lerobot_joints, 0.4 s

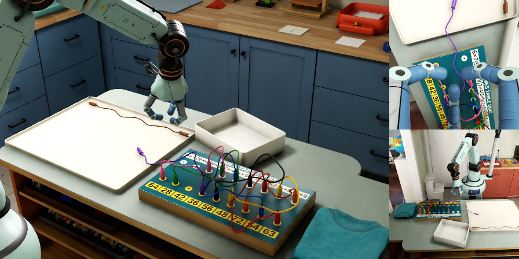R joints 32 18 99 22 57 0, 432 -200 999, 12 20 -97, 73 -68 -5, 24, tips 0 -20 133, 17 10 133, -17 10 133. Torso joints 248. Base. Camera -552 -984 1669, 71 50 -49, 57 -82 -2
{"j1.pos": 31.7, "j2.pos": 18.0, "j3.pos": 99.5, "j4.pos": 21.9, "j5.pos": 56.9, "j6.pos": -0.4, "grip.pos": 17, "thumb_x.pos": 0.0, "thumb_y.pos": -20.1, "thumb_z.pos": 132.7, "index_x.pos": 16.9, "index_y.pos": 10.2, "index_z.pos": 132.7, "middle_x.pos": -17.2, "middle_y.pos": 10.0, "middle_z.pos": 132.6, "t1.pos": 248.2, "forward.pos": 0.0, "left.pos": 0.0, "turn_left.pos": 0.0}

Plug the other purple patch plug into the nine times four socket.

{"j1.pos": 24.1, "j2.pos": 21.9, "j3.pos": 105.2, "j4.pos": 35.9, "j5.pos": 48.3, "j6.pos": 35.0, "grip.pos": 17, "thumb_x.pos": 0.0, "thumb_y.pos": -20.1, "thumb_z.pos": 132.7, "index_x.pos": 17.1, "index_y.pos": 10.0, "index_z.pos": 132.8, "middle_x.pos": -17.4, "middle_y.pos": 9.9, "middle_z.pos": 132.5, "t1.pos": 248.2, "forward.pos": -0.1, "left.pos": -0.2, "turn_left.pos": 0.0}
